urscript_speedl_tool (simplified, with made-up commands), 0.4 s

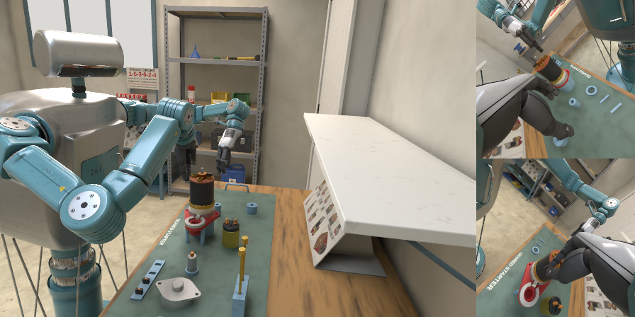R -136 304 815, 1 100 4, 18 -4 98, 0, tips 15 36 124, 16 55 126, 7 45 63. L -32 354 1041, 0 100 0, 24 0 97, 71, tips 16 -4 124, 24 -90 125, 7 -90 125. Base. Camera 1327, 1 30 96, 100 -4 0

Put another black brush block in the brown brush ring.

right: speedl(in_tool([-0.017, 0.118, -0.014, -0.03, 0.00, 0.02]), a=5)
right: rq_move(255)
right: set_thumb([0.000, 0.000, 0.000])
right: set_index([0.000, 0.000, 0.000])
right: set_middle([0.000, 0.000, 0.000])
left: speedl(in_tool([0.000, 0.000, 0.000, 0.00, 0.00, 0.00]), a=5)
left: rq_move(66)
left: set_thumb([0.000, 0.000, 0.000])
left: set_index([0.000, 0.000, 0.000])
left: set_middle([0.000, 0.000, 0.000])
set_base([0.000, 0.000, 0.000])
